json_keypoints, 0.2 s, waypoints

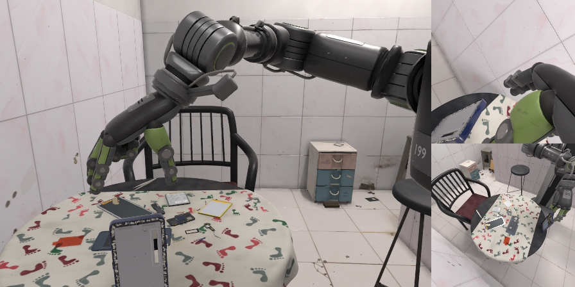R 541 32 222, 3 -8 -100, 94 34 0, 83, tips 16 -2 113, 25 100 110, 7 102 114, -12 46 64, -26 44 58. Camera 399 429 383, 6 -96 -26, -100 -6 -1
{"arm": {"points": [537.1, 41.8, 341.7, 492.0, 13.9, 222.3, 589.2, 49.6, 222.1], "thumb": [15.9, -2.1, 113.3], "index": [25.4, 100.5, 109.6], "middle": [7.0, 102.3, 114.2], "ring": [-11.8, 46.3, 63.6], "little": [-25.7, 43.8, 57.9]}}

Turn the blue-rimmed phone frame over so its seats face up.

{"arm": {"points": [553.5, -6.5, 335.6, 498.0, -3.6, 217.3, 595.2, 32.0, 217.9], "thumb": [15.9, -2.0, 113.4], "index": [25.4, 100.6, 109.9], "middle": [7.2, 102.5, 114.1], "ring": [-11.8, 46.3, 63.7], "little": [-25.6, 43.8, 57.9]}}
